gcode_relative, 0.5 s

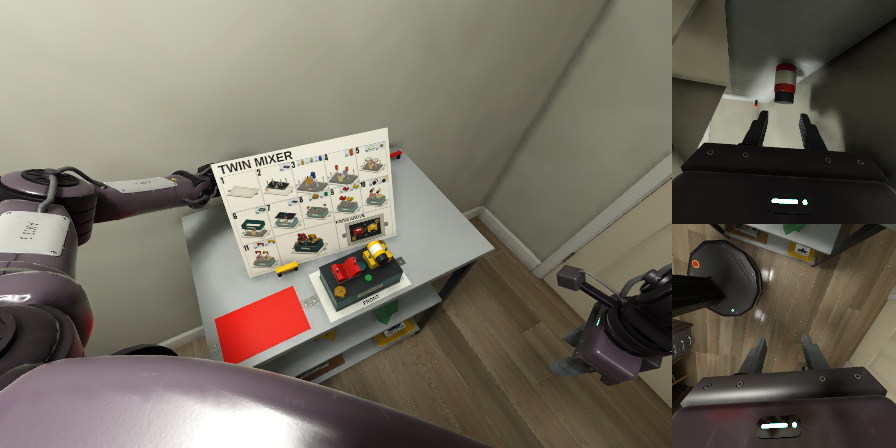R 343 -301 192, 0 0 -100, 90 -44 0, 50. L 682 376 79, 75 -47 -47, 53 85 0, 44. Base. Head 17 53. Camera 126 23 692, 57 18 -80, 30 -95 0

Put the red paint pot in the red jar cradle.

T2 G91 G1 X-0.9 Y-3.8 Z-19.8
